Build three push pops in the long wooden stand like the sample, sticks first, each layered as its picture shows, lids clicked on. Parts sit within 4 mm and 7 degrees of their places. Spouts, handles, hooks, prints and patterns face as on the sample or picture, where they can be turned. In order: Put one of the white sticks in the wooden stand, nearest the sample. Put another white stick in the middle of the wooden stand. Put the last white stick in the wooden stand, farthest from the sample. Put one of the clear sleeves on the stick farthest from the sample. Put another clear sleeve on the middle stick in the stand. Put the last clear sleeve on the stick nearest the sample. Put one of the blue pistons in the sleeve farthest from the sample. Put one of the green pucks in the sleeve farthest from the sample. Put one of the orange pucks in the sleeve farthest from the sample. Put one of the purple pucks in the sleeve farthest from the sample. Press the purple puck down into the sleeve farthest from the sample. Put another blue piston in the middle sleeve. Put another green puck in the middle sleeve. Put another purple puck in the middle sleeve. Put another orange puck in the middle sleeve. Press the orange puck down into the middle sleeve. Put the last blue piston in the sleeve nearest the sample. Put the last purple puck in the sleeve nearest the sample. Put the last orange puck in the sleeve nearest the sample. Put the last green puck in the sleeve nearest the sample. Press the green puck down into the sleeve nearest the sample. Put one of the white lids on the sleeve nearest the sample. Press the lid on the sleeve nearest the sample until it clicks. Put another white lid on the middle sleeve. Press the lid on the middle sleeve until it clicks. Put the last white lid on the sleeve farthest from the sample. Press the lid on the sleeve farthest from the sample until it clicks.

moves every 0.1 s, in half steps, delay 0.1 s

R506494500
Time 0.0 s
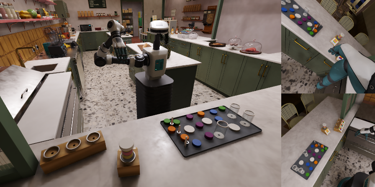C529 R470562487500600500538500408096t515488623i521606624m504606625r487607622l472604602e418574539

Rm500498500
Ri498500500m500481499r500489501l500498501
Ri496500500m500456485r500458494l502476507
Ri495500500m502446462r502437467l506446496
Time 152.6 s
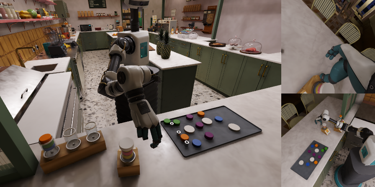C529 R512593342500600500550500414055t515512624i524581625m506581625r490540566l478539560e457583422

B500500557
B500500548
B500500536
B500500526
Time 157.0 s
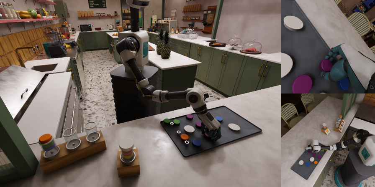C529 R588639387500600500568500427038t515519625i524571626m506571626r490540566l478539560e511610453

Rt501518496i499492498m500492497
Rr500500497l501500497
R498482501t501517497i499491499m500491498r500500497
R497460497r500500497l501500497
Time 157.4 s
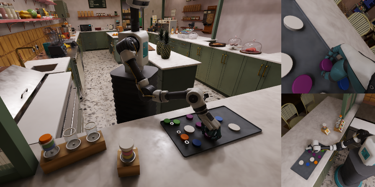C529 R588639387500600500568500427035t515521624i524571625m506571625r490540563l479539557e511610453

R492432485t502517496i499491498r500500497
R485414471
R480404456r500501498l500501498
R478402450
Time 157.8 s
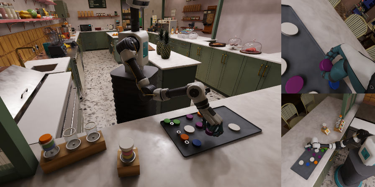C529 R587627383500600500568500427035t515520624i524570625m506570625r490539559l480539554e512606448

R477404446
R475406445r499501498l500501499
R473410442
R473416442
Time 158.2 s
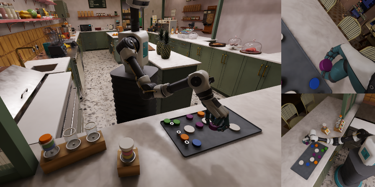C529 R582607371500600500568500427035t515520624i524570625m506570625r490541558l479540552e513596436

R475430445r500502499l500501499
R479454455
R486476472
R494488490
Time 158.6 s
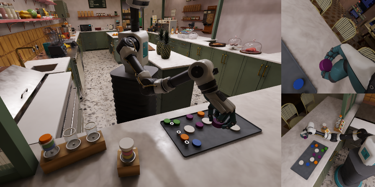C529 R577593359500600500568500427035t515520624i524570625m506570625r490542556l478542551e513585427

R498494501
hold
hold
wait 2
B500500495
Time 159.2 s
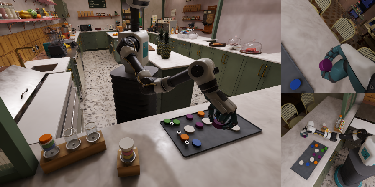C529 R576592357500600500568500427035t515520624i524570625m506570625r490543556l478542551e513583427

B500500485
B500500474
B500500464
B500500454
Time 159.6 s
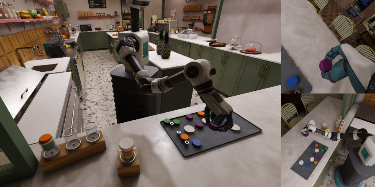C529 R569592354500600500565500424035t515520624i524570625m506570625r490543556l478542551e509583426

B500500446
B500500439
B500500433
B500500427
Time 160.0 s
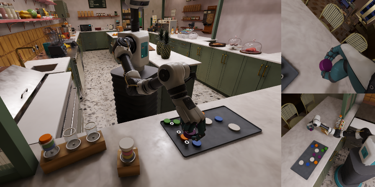C529 R540592344500600500552500415035t515521624i524570625m506570625r490543556l478542551e492583425

B500500424
B500500421
B500500421
B500500421
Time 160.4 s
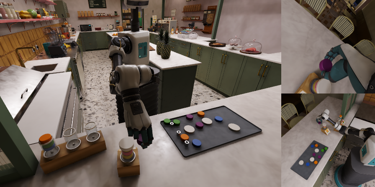C529 R496592339500600500532500405035t515521624i524570625m506570625r490543556l478542551e468583428

B500500425
B500500428
B500500434
B500500440
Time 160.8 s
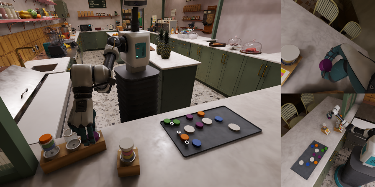C529 R451592343500600500509500400035t515521624i524570625m506570625r490543556l478542551e445583436

B500500447
B500500456
B500500466
B500500476
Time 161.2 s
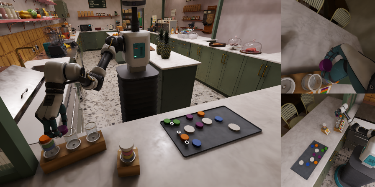C529 R421592353500600500493500400035t515521624i524570625m506570625r490543556l478542551e430583446

B500500487
hold
hold
R479498497 B500500500
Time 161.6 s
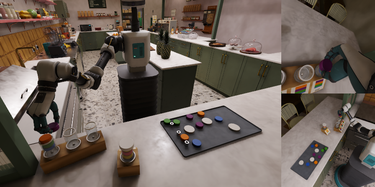C529 R413592356500600500488500401035t515521624i524570625m506570625r490543556l478542551e426583449

R458502492500502500500
R450510491
R461514495
R479508497
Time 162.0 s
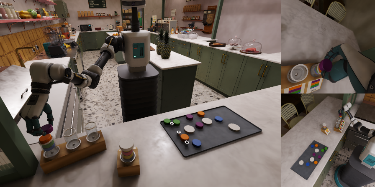C529 R406594354501600500487500401035t515521624i524570625m506570625r490543556l478542551e423581448

R497500500
hold
hold
R501496504
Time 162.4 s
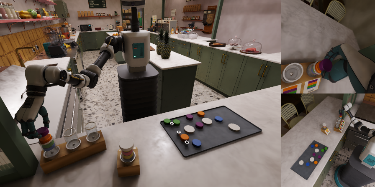C529 R403595353500600500487500401035t515521624i524570625m506570625r490543556l478542551e422580448

hold
hold
R501496504
hold
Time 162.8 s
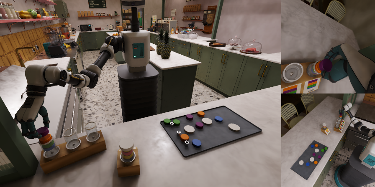C529 R403595354500600500487500401035t515521624i524570625m506570625r490543556l478542551e422580448

R501494504
hold
Rt503518496
R503504503t504528492i498486496m500487495r500500501l500500501
R504518502t505540485i497479494m499481492
R504524502t504541484i497479493m499481492
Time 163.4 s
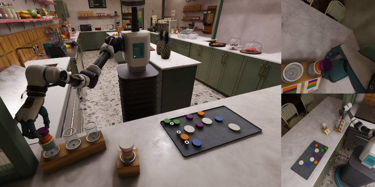C529 R403596354500600500487500401034t516521624i524570625m506570625r490543556l478542551e422580449

R501522502t504542483i497478493m499480492r500501499
R501520502l500500499
R501522504
R503520503
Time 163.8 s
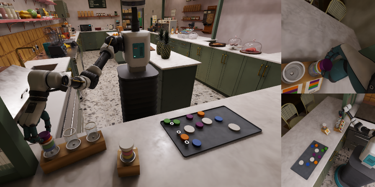C529 R403601353500600500487500401033t516522624i523570625m505570625r490543556l478542551e422582450

R503512503
hold
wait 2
Rt501522494i499488497m501489496
Rt500499500i500499500m500499500
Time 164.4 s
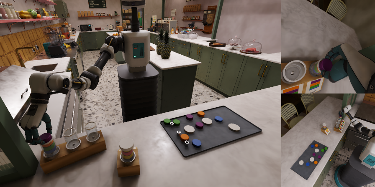C529 R403603353500600500487500401033t516522624i523570625m505570625r490543556l478542551e422584451

Rt500498500i500502500m500502500
Rt500497500i500505500m499504500
Rt500492500i500511500m500511500r500499502l500499501
Rt499491500i500510500m501514501r500500504l501497503
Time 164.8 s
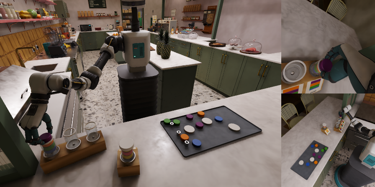C529 R403604353500600500487500401038t516518624i523572625m505571625r490543556l478542551e422584451

Rt499495500i500505500m502513501r500499504l500499504
Rt499499500m502509500r500497504l501499503
R501488502t500501500m501502500r500497504l500501504
R501470502500496500500m500496500r500498504l501499504
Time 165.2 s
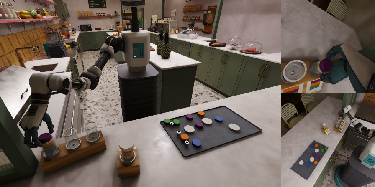C529 R403604353500600500487500401058t515511624i523582625m506586625r490541561l478540555e422584451

R501460502500492500500t500501500m500495500r500500502l501499504
R502466499498488501500m500496500r500500502l500500502
R502478487498484501500l500500501
R503488476500484500500r500500502
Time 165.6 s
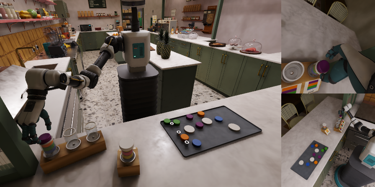C529 R403598353500600500492500400055t515512624i523581626m507582625r490540564l479539559e421580449

R503494470500486500500
R505498472500490500500
R504504480500494500500
R505514493
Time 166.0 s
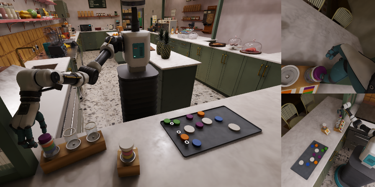C529 R403598346500600500503500400055t515512624i523581626m507581625r490540566l479539560e425571443

R503520500
R501524504498500501500
R501530504
R501532504
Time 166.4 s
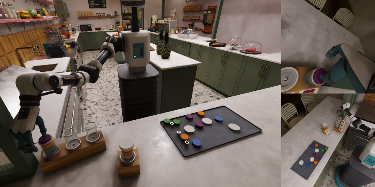C529 R403601345500600500504500400054t515512624i523581626m507581625r490540566l479539560e426570443

R501524504t499500500
R501514504
hold
hold
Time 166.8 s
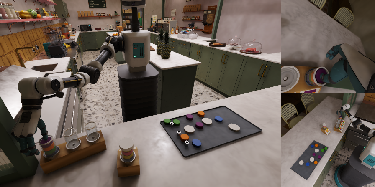C529 R403605345500600500504500400055t515512624i523581626m507581625r490540566l479539560e426571443

hold
R503492503
R505470503
R523450501
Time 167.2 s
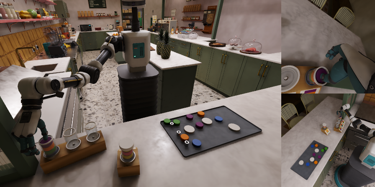C529 R403604345500600501504501400054t515512624i523581626m507581625r490540566l479539560e427571443

R545440503
R571446505
R583458504
R574478502
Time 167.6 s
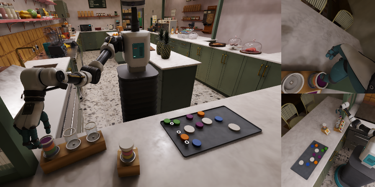C529 R412594345500600500504500400054t515512624i523581626m507581625r490540566l479539560e430571442

R552494502
R527498503
R508498503
hold
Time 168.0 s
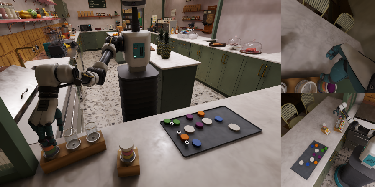C529 R424592344500600500504500400054t515512624i523581626m507581625r490540566l479539560e436573441

hold
hold
hold
R503496503
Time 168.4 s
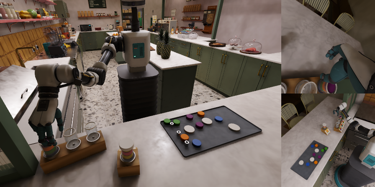C529 R423592344500600500504500400054t515512624i523581626m507581625r490540566l479539560e437573441

R504496502
hold
hold
hold
B499502504
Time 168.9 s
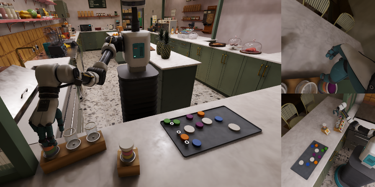C529 R424592344500600500504500400054t515512624i523581626m507581625r490540566l479539560e437573441

B495509516
B489518533
B484525549
B481530559
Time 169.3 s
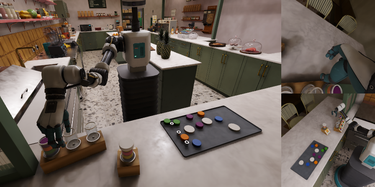C529 R431593343500600500507500400054t515512624i523581626m507581625r490540566l479539560e445573442

B479534565
B479534565
B480531561
R493498501 B484525550
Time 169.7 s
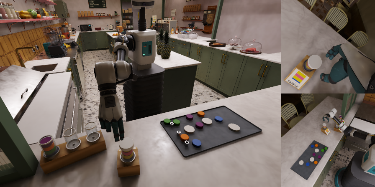C529 R485592350500600500528500404054t515512624i523581626m507581625r490540566l479539560e474573446

B489519537
B494510519
hold
hold
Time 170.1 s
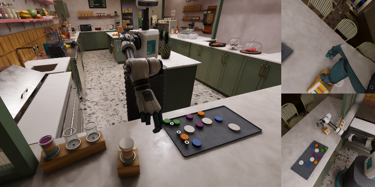C529 R512592357500600500538500408054t515512624i523581626m507581625r490540566l479539560e490573452

hold
hold
hold
hold
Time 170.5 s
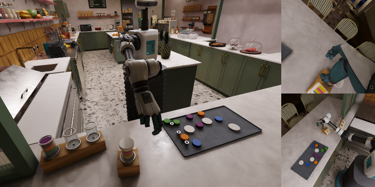C529 R510593356500600500538500408054t515512624i523581626m507581625r490540566l479539560e490573452

hold
hold
hold
hold
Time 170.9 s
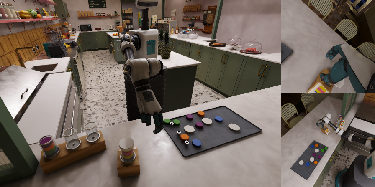C529 R512592357500600500538500408054t515512624i523581626m507581625r490540566l479539560e490573452

R521508511t501501500
R544524520t501508500i500496500m500496500r500501499l500500499
R566540527t500501500i501500500m500499500r500501500l501500500
R580550531t500509499i500495499m500495499r500500499l500500499
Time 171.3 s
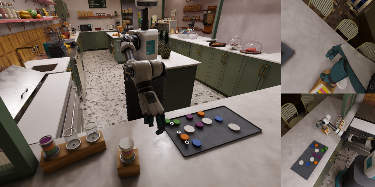C529 R515595358500600500538500408051t515514624i523580626m507580625r490540566l479539559e492575453

R588556534t500498500i500499500m499500500r499500500l500500501
R587556533i500501500m500501500
R587556533i500502500r500500501
R587556533
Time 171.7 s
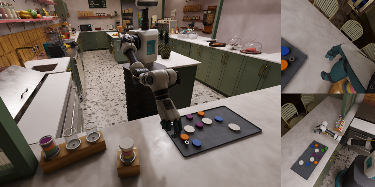C529 R533607364500600500538500408047t515516624i524578625m506579625r490540566l478539560e502582459

R588556534
R586556534
R587554533
R583550531
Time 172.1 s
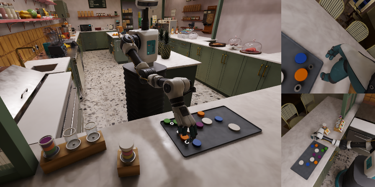C529 R552620370500600500538500408050t515515624i524579625m507580625r490540566l478539560e512584466

R566536527
R548524522
R526510512
hold
